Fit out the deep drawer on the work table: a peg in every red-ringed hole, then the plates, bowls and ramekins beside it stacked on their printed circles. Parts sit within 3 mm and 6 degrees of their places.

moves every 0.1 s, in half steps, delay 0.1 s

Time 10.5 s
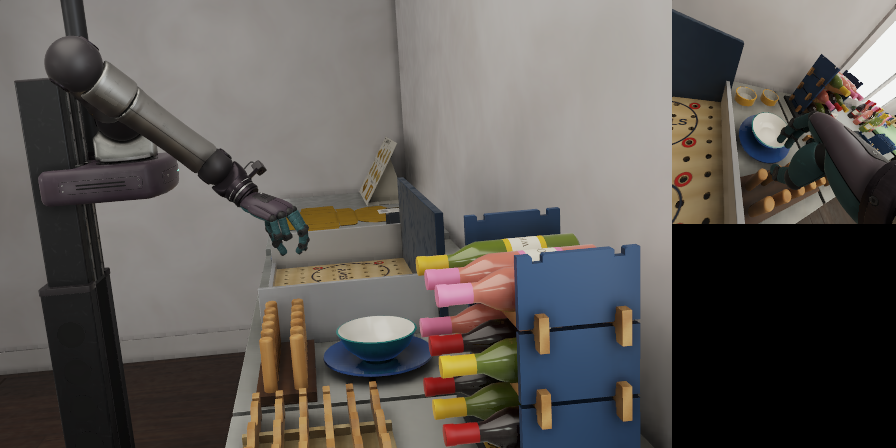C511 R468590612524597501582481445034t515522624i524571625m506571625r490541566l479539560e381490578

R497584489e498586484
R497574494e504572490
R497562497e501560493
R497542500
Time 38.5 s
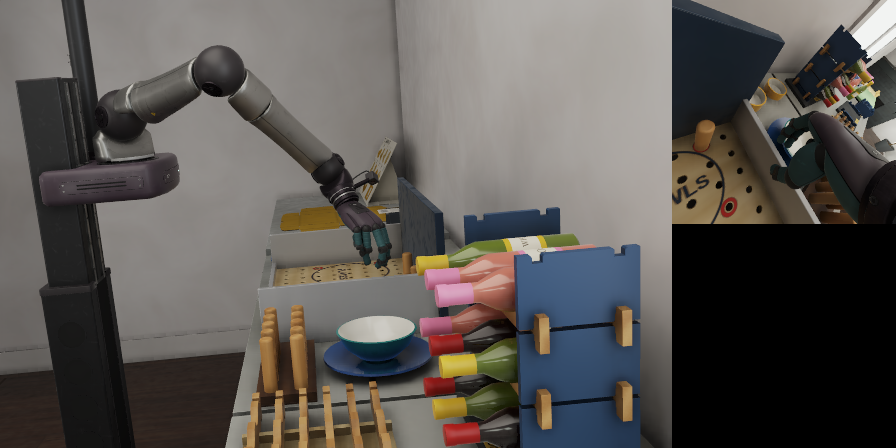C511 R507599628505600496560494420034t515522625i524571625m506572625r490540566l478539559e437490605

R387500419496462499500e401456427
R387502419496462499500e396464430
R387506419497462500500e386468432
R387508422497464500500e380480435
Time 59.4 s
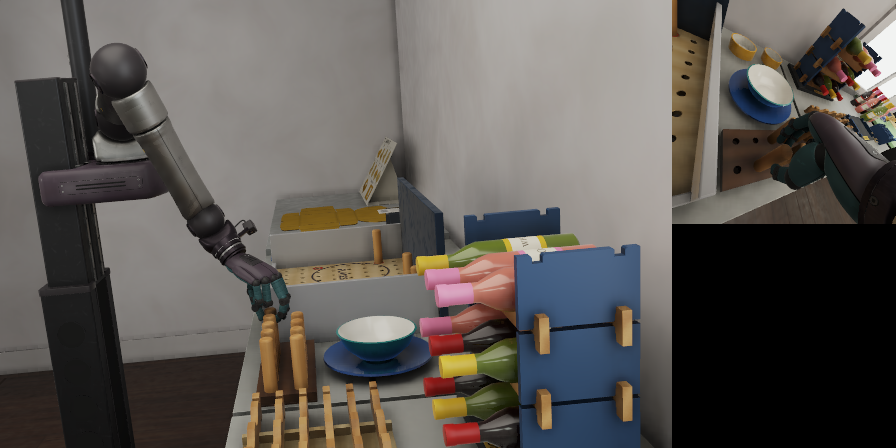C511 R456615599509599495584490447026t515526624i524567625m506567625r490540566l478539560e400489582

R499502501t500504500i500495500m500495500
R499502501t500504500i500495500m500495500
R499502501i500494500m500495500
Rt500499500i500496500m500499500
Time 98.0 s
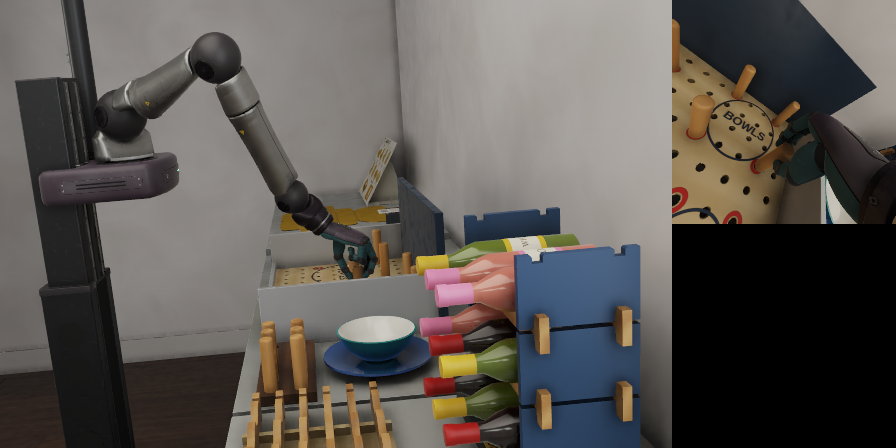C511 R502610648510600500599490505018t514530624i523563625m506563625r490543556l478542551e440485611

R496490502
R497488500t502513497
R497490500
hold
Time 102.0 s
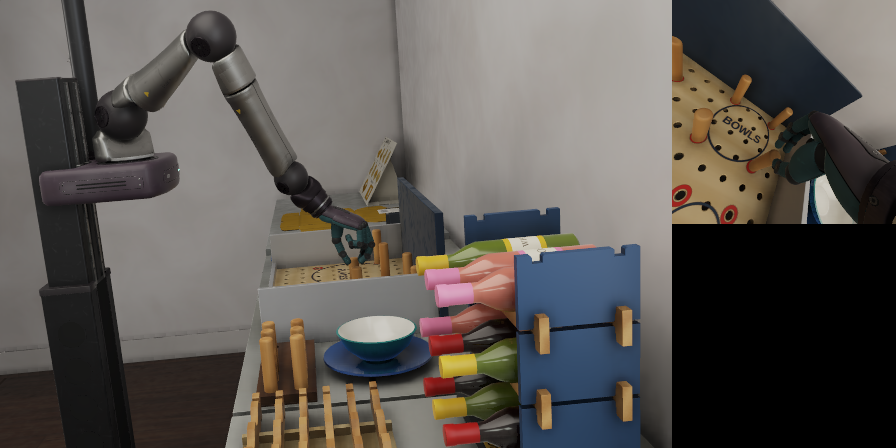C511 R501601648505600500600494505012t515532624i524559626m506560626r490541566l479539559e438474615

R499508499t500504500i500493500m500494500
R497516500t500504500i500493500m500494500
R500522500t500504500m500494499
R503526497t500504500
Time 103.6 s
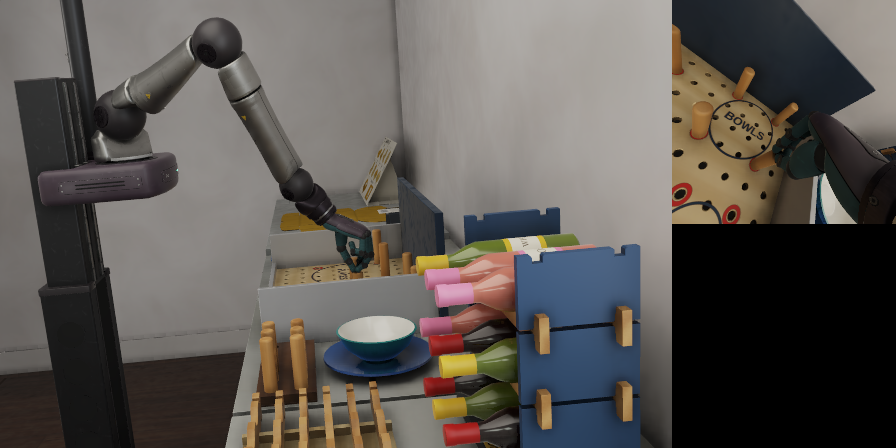C511 R502605647503600500600497505000t515538623i524552626m506555624r490541562l478540556e441477616

R477456454500510497500t500482501i500519500m500518501r500500502l501499503
R461468425500516497500m500514501r500500502
R450482404500522497500i499510499r500500502l500500502e440488438
R447490387500524497500t500498500i499504499l500500501
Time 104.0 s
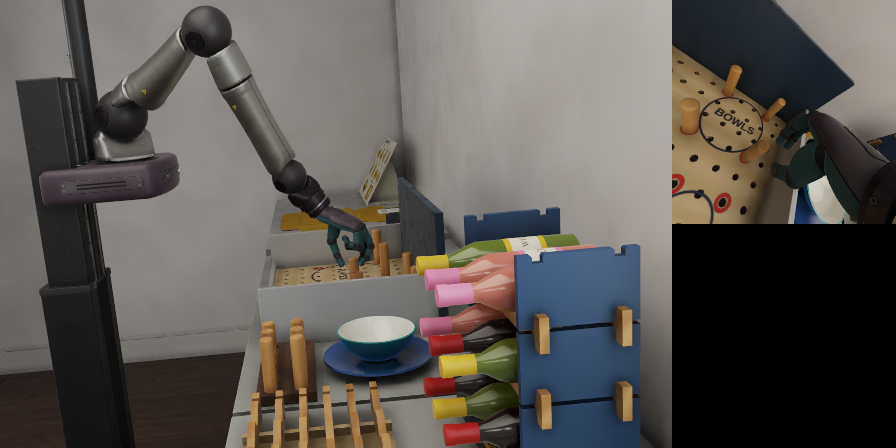C511 R497600637504600500600496497033t515523624i524570626m506571625r490541565l479539559e434471611

R444494382500526497500r500499501
R441496376498526496500r500499501
R439498375498526496500
R439500372498528496500
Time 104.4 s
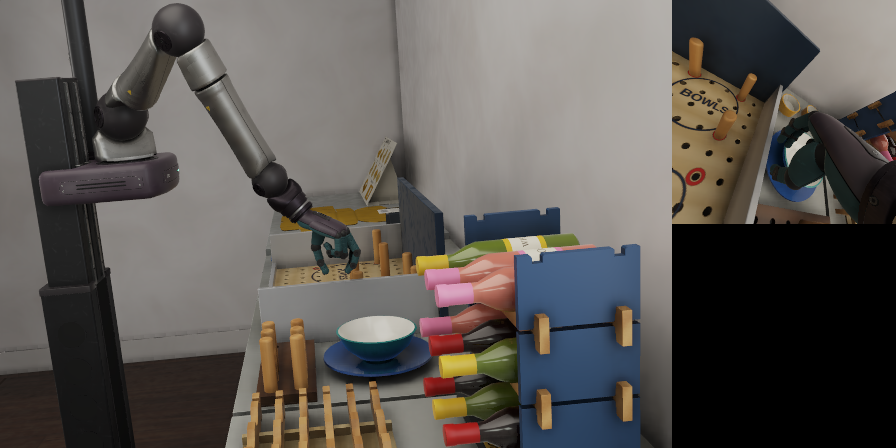C511 R487599615506600499598494481035t515522624i524571625m506571625r490540566l479539560e422471600

R439502372498528496500
R438504370498528496500e416514446
R439506372498528496500
R441510373498528496500
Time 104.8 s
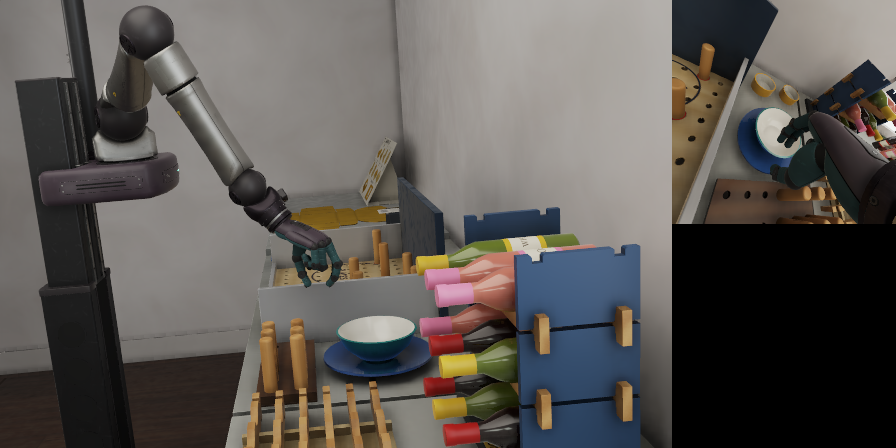C511 R479600596508600497594492468035t515522624i524571625m506571625r490540566l479539560e408473591

R444516382498526496500
R453526404498520496500
R464532430497516497500
R479526461
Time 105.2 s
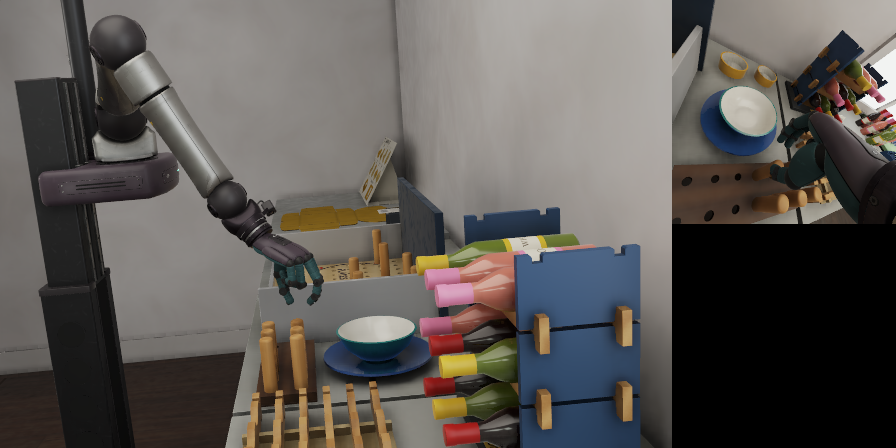C511 R472603579510599496589489456035t515522624i524571625m506571625r490540566l479539560e399478585

hold
hold
R497500500500500500500
hold
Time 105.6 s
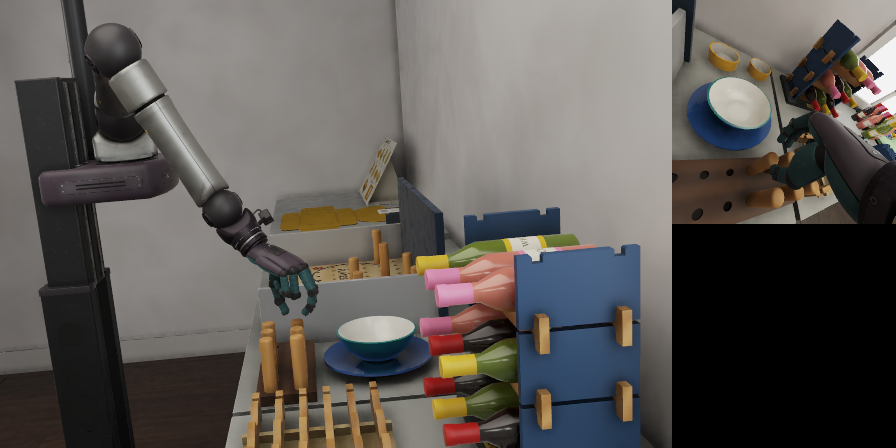C511 R471605577510599495588489455035t515522624i524571625m506571625r490540566l479539560e398480584

hold
hold
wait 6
R499520504
R497538506500502500500
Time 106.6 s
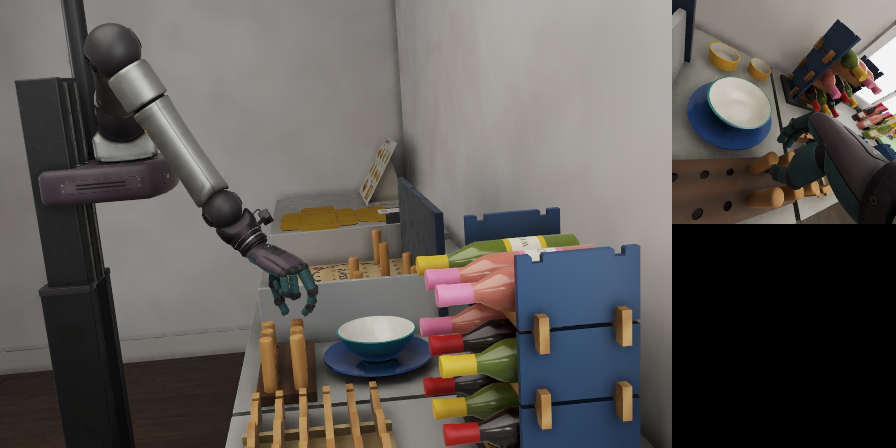C511 R470606577510599495589489455035t515522624i524571625m506571625r490540566l479539560e398480584

R497552506
R497550503
R499534501500500500500
R499518501
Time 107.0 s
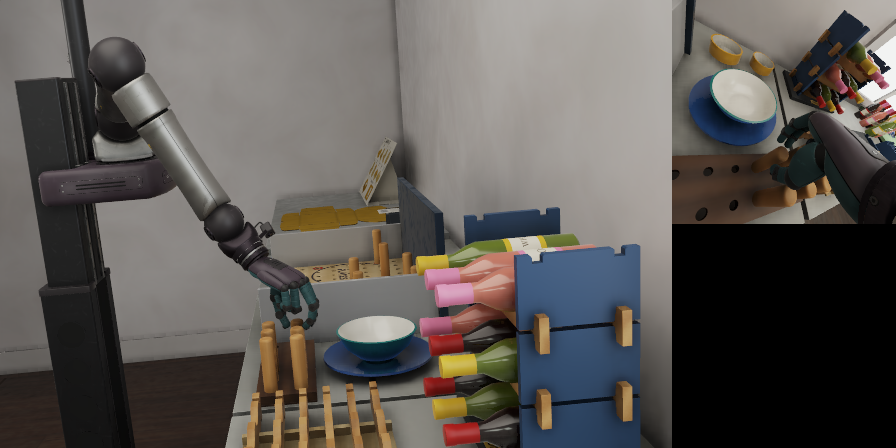C511 R470614577509599495588489454035t515522624i524571625m506571625r490540566l479539560e400487582

hold
hold
hold
R499500501t500505500i500496500m500495500
hold
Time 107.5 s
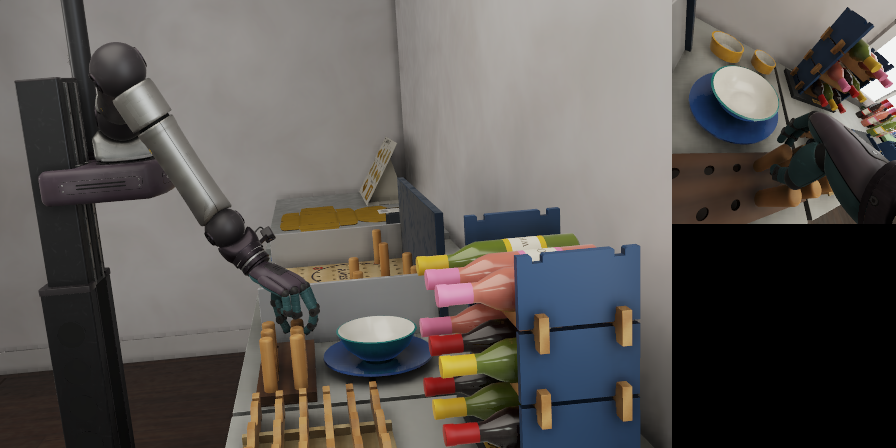C511 R470615577509599495588490454030t515524624i524569625m506569626r490540566l479539560e400488582

R499502501t500505500i500496500m500495500
Rt500504500i500496500m500495500e493506496
R499502501t500504500i500496500m500495500
R497502503t500504500i500496500m500494500
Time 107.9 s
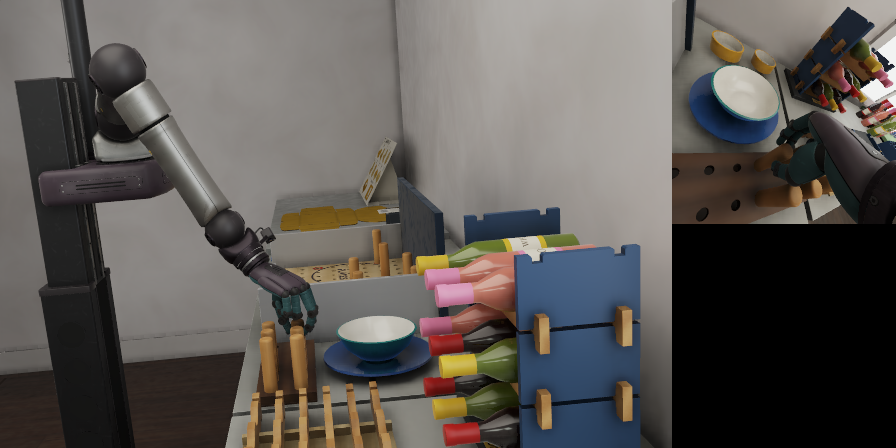C511 R470615577509599495588490454021t515529625i524565625m506564626r490540566l479539560e399489581

R497500503t500499500i500496500m500499500
R497498503i500498500m500500499
R499494501t500507498m500496498r500500499
R499486501t501513497i499498499m500494498r500500497l500500497
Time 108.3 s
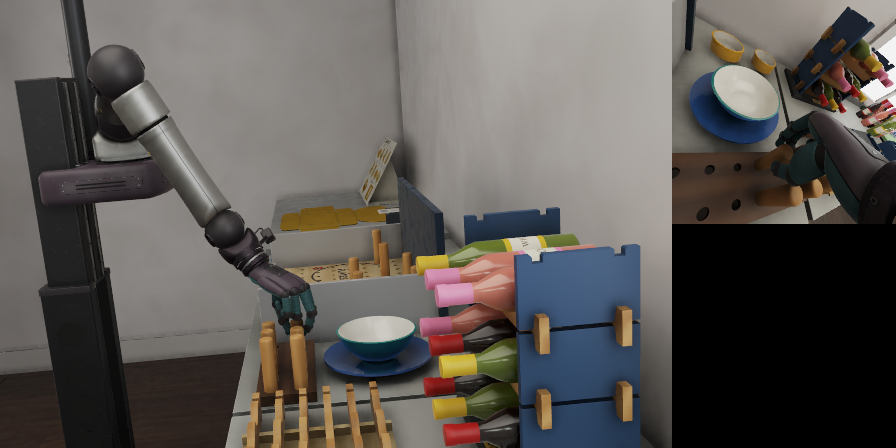C511 R470615577509599495588490454021t515528625i524563625m506563625r490540566l479539560e399489581

R499472501i499497499l501500497
R499456501r500500497
R499430504i500496499m499493498r500500497l501501497
R499406510r500500497
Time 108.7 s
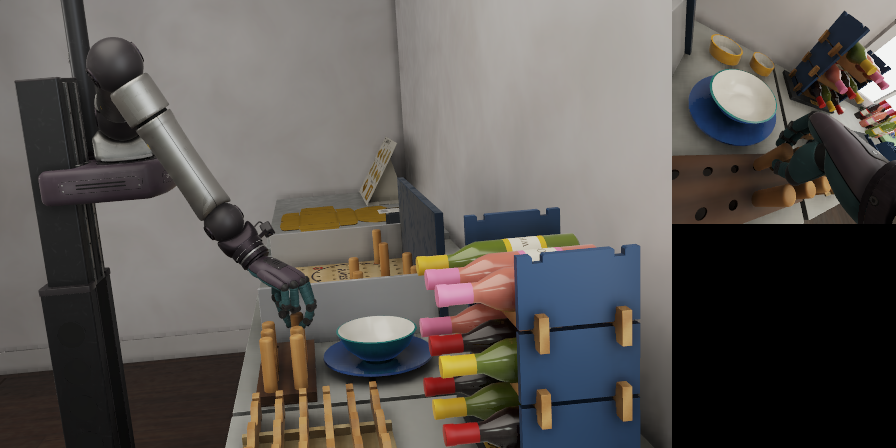C511 R470609577509599495588490454018t516530624i523564625m506563626r490540562l479539556e399483583

R499384527500496500500r500500497l500500498
R499374548500494500500r500500497l500500498
R498382578500490500500
R499396603500488500500e499398568
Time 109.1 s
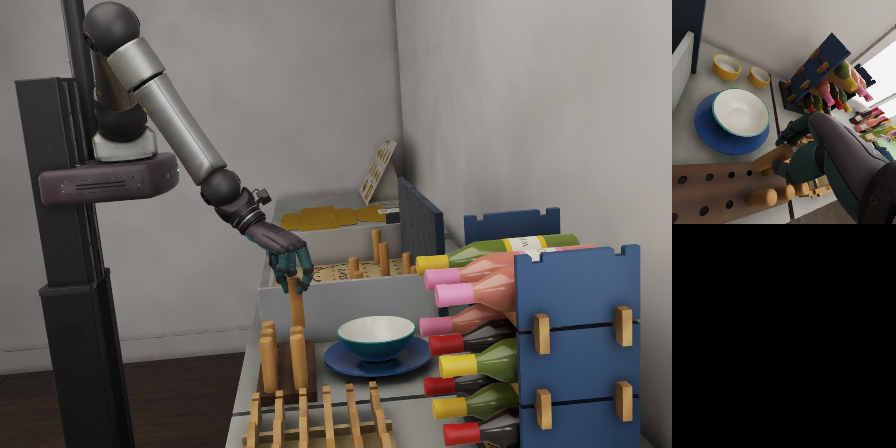C511 R470588585510599495590489457018t516530624i524563625m506562626r491540558l479540553e397465591

R501418624500484500500t500510497r499501498l500501498
R502438636500482500500t500511497i499495498
R500456643501482501500t500513496m500493497
R500470646501482501500r500502499l500501499
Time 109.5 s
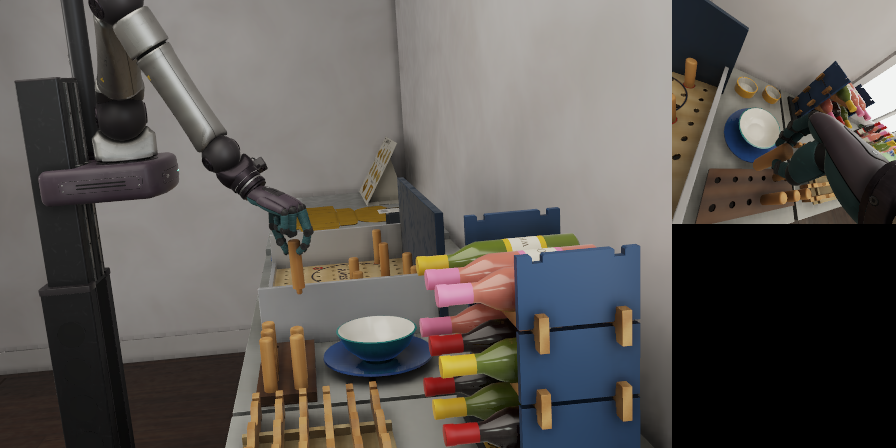C511 R471579604510599496593489465018t516530624i524563625m506562626r490541557l478541551e400453602

R501480649500482500500t500511497i499496499e548474551
R501488651500480500500t499509497m500494497e555486546
R501494651500480500500r500501499e564494546
R501498651500480500500i499496499e570498549
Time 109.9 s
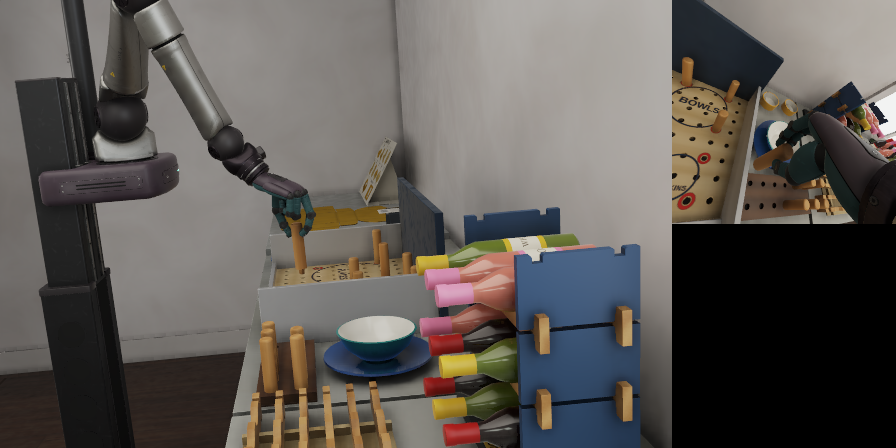C511 R471577628510599497596489475018t515529624i524563625m506562625r490542556l478542551e409449610

R501498651500482500500t500510498e574504553
R501500651500482500500e577508558
R501500651501480501500e577510564
R501500651501480501500e576512571
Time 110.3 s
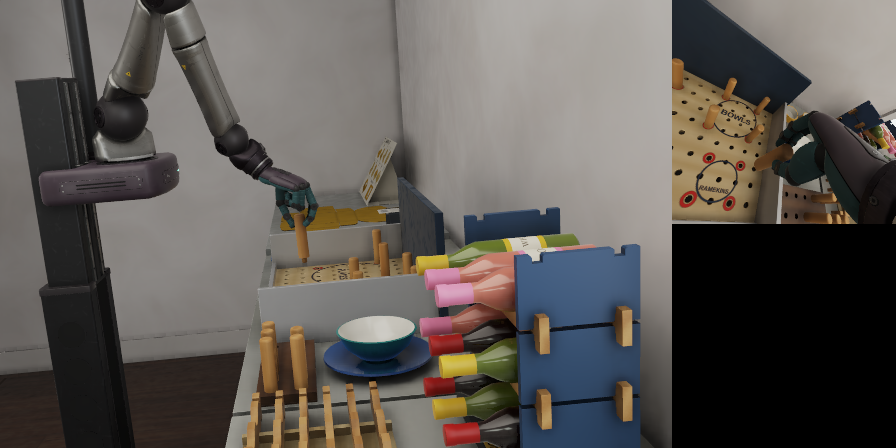C511 R472577656510599499599490486018t515529624i523563625m506562625r490543556l478542551e421450619

R501498651500480500500e575514575
R499498653500480500500e572518581
R501498651500480500500e568520586
R499500650500482500500e562520589
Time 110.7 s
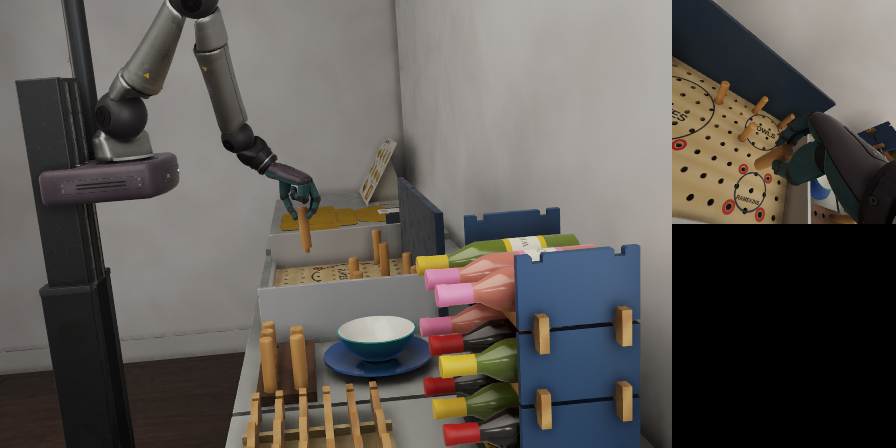C511 R472577678510599499599490496018t515529624i523563625m506562625r490543556l478542551e433452632

R499500650500482500500e557522592
R499500650500482500500e553524593
R501498651500480500500e547524593
R501500651500480500500e541526593
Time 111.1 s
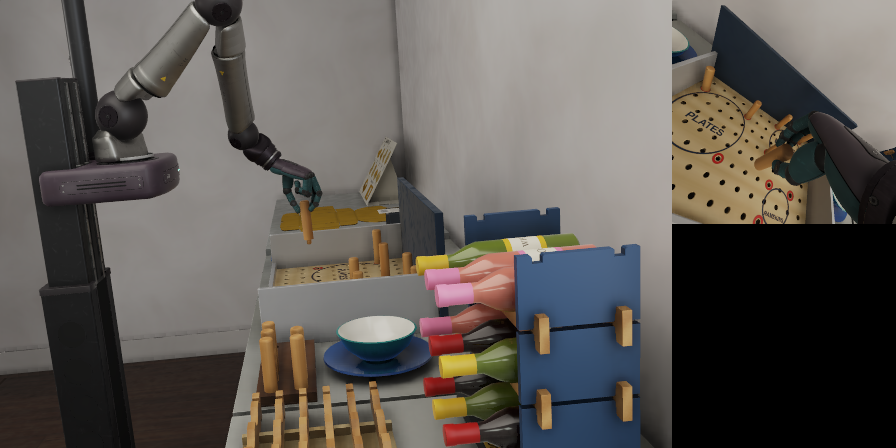C511 R473577702510599500599490506018t515529624i523563625m506562625r490543556l478542551e441456647

R499502650501480501500e536530594
R501506649503482500500e533536594
R501510649501482499500m501495498e531542595
R502518647501482499500e530550597
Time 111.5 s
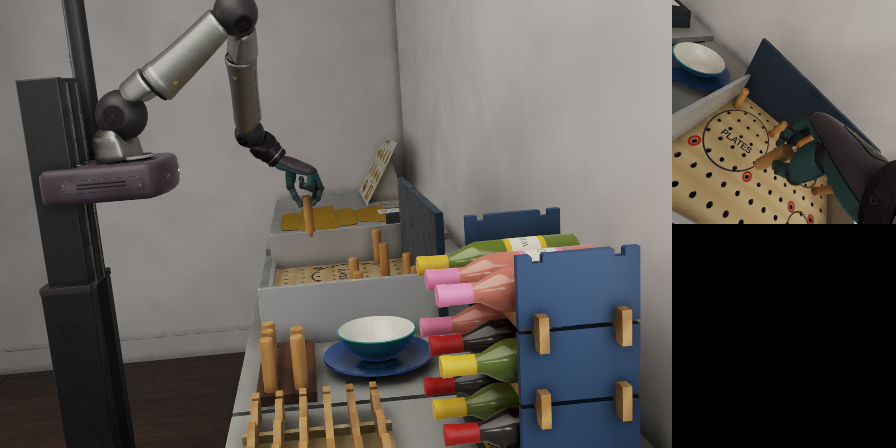C511 R473578730510600502598490518018t515529624i523563625m506562625r490543556l478542551e447461662

R500528646500480500500e529558595
R500542640500482500500t500511497e527570597
R500564623500484500500t500513496i499496499m499494498
R499586603501486499500t500514496i499495499m499493498
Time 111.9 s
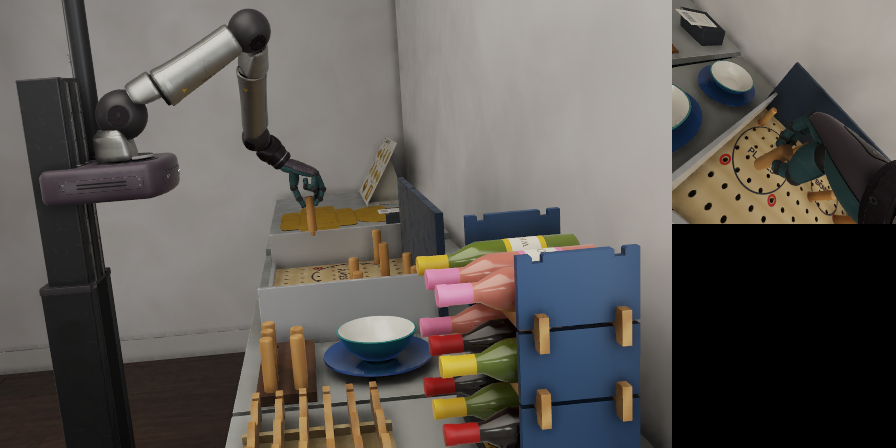C511 R473586752509600502596491528018t515530624i523563625m506563626r490543556l478542551e451472678

R499604568t500514496
R498610537i499494498m500492497
R499602513t501514496e518590533
R499582501e513572521
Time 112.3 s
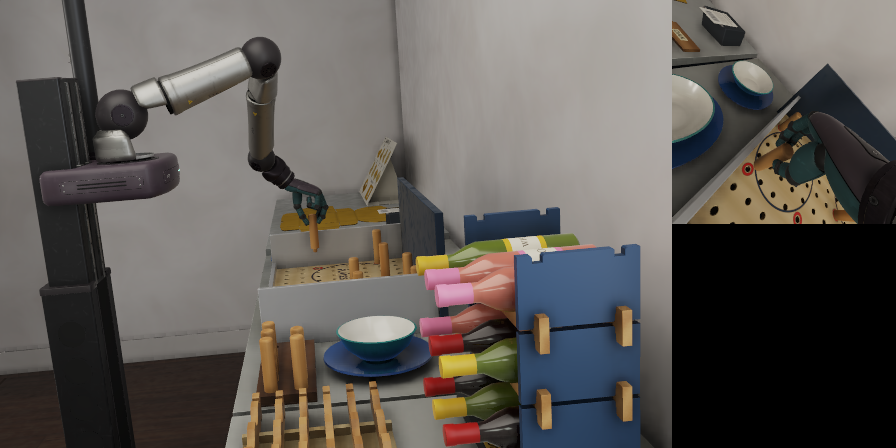C511 R473603759510600503595490530018t515530624i523563625m506563626r490543556l478542551e455487688

R499552499e509550511
Rt500509498i500496499m500494498
hold
hold
